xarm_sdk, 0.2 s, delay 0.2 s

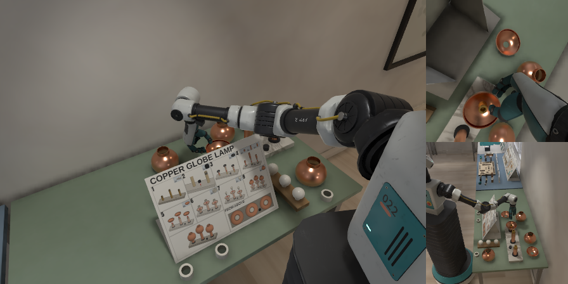R 289 -658 155, -62 -20 -76, 72 24 -65, 25, tips 15 28 124, 24 68 125, 7 68 125, -10 40 65, -21 39 59. Base. Camera 311 174 857, -5 -77 -64, -99 10 -5
arm.set_servo_cartesian([289.0, -657.7, 155.3, -139.5, -0.2, 108.5])
arm.set_gripper_position(220)
arm.move_thumb(15.4, 28.0, 124.0)
arm.move_index(23.6, 67.9, 125.4)
arm.move_middle(6.5, 67.8, 125.2)
arm.move_ring(-9.8, 40.2, 65.4)
arm.move_little(-21.3, 38.8, 59.1)
base.move(0.0, 0.0, 0.0)

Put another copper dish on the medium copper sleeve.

arm.set_servo_cartesian([271.8, -669.8, 179.7, -141.9, -0.3, 96.0])
arm.set_gripper_position(215)
arm.move_thumb(15.5, 26.8, 124.2)
arm.move_index(23.6, 65.6, 125.0)
arm.move_middle(6.5, 65.9, 124.7)
arm.move_ring(-9.9, 39.8, 66.0)
arm.move_little(-21.4, 39.0, 60.0)
base.move(0.1, 0.0, 0.0)
